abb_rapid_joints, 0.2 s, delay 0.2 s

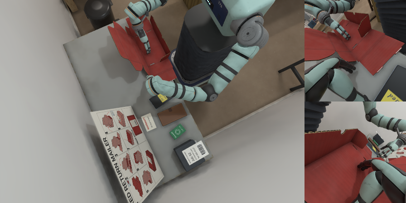R joints 40 18 -12 103 102 -123 -3, 469 -79 805, 1 2 -100, 2 100 2, 81, tips 12 -22 97, 18 98 99, 3 101 97. L joints 57 36 -20 86 116 -129 -6, 540 188 843, -1 25 -97, 2 97 25, 80, tips 13 7 104, 17 -86 105, 4 -86 105. Torso joints 177. Base. Camera 659 413 1772, -8 -16 -98, -90 44 0
T_ROB_R: MoveAbsJ [40.3,17.8,-12.0,103.0,102.1,-123.2,-3.2], vmax, fine, tool0;
T_ROB_R: g_MoveTo 80.6;
T_ROB_R: Set_thumb [11.8,-22.1,96.5];
T_ROB_R: Set_index [17.8,98.0,98.6];
T_ROB_R: Set_middle [2.6,101.3,96.9];
T_ROB_L: MoveAbsJ [56.7,36.0,-19.6,86.0,115.7,-128.6,-5.6], vmax, fine, tool0;
T_ROB_L: g_MoveTo 80.0;
T_ROB_L: Set_thumb [13.1,7.0,104.2];
T_ROB_L: Set_index [17.4,-85.6,105.1];
T_ROB_L: Set_middle [3.6,-85.6,105.1];
Set_torso [177.0];
Set_base [0.0,0.0,0.0];

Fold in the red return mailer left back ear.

T_ROB_R: MoveAbsJ [39.7,17.0,-12.1,101.8,100.7,-123.0,-4.7], vmax, fine, tool0;
T_ROB_R: Set_thumb [12.5,-14.9,99.7];
T_ROB_R: Set_index [17.3,95.6,99.7];
T_ROB_R: Set_middle [3.5,98.3,99.3];
T_ROB_L: MoveAbsJ [58.2,30.7,-20.4,81.7,109.0,-126.1,-8.3], vmax, fine, tool0;
T_ROB_L: g_MoveTo 80.5;
T_ROB_L: Set_index [17.6,-86.4,105.3];
T_ROB_L: Set_middle [3.6,-85.5,105.1];
